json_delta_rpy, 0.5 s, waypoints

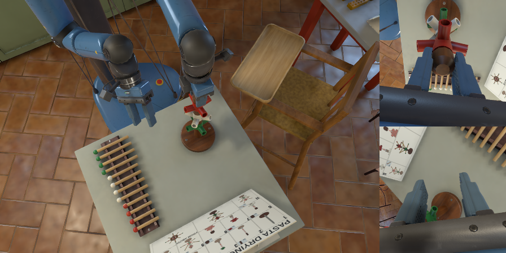R 453 -338 1059, 47 -40 -79, -88 -23 -41, 48. L 570 -218 1122, 0 0 -100, 80 -60 0, 31. Base. Camera 764 -556 1859, -21 31 -93, 86 50 -3

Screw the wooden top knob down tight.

{"right": {"position": {"x": 0.4, "y": 0.2, "z": -0.2}}, "left": {"position": {"x": 0.3, "y": -0.1, "z": 1.6}, "rotation": {"roll": 0.0, "pitch": 0.0, "yaw": -63.4}, "grip": 0.22}, "base": {"forward": 0.1, "left": 0.0, "turn_left": 0.0}}
